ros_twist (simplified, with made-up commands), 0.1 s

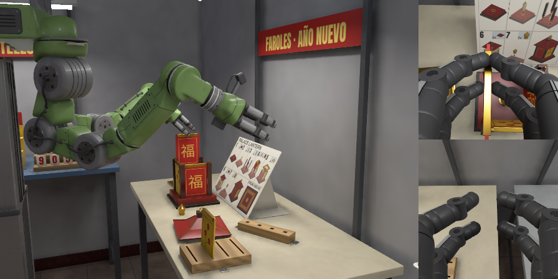R 547 -447 435, 87 0 -50, 0 -100 0, 18, tips 18 -17 147, 18 17 146, -18 17 146, -18 -17 147. L 615 410 313, 70 -3 -71, -4 -100 0, 0, tips 18 7 146, 18 -6 146, -18 -11 147, -18 10 147. Base. Camera 76 -1325 576, 34 93 -17, 94 -35 -2

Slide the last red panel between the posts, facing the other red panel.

right_twist: {linear: {x: 0.000, y: 0.000, z: 0.000}, angular: {x: 0.00, y: 0.00, z: 0.00}}
right_gripper: {position: 0.018}
right_thumb: {thumb_x: 0.000, thumb_y: 0.000, thumb_z: 0.000}
right_index: {index_x: 0.000, index_y: 0.000, index_z: 0.000}
right_middle: {middle_x: 0.000, middle_y: 0.000, middle_z: 0.000}
right_ring: {ring_x: 0.000, ring_y: 0.000, ring_z: 0.000}
left_twist: {linear: {x: 0.000, y: 0.000, z: -0.142}, angular: {x: 0.00, y: -0.05, z: 0.00}}
left_gripper: {position: 0.000}
left_thumb: {thumb_x: 0.000, thumb_y: 0.000, thumb_z: 0.000}
left_index: {index_x: 0.000, index_y: 0.000, index_z: 0.000}
left_middle: {middle_x: 0.000, middle_y: 0.000, middle_z: 0.000}
left_ring: {ring_x: 0.000, ring_y: 0.000, ring_z: 0.000}
cmd_vel: {linear: {x: 0.000, y: 0.000}, angular: {z: 0.00}}
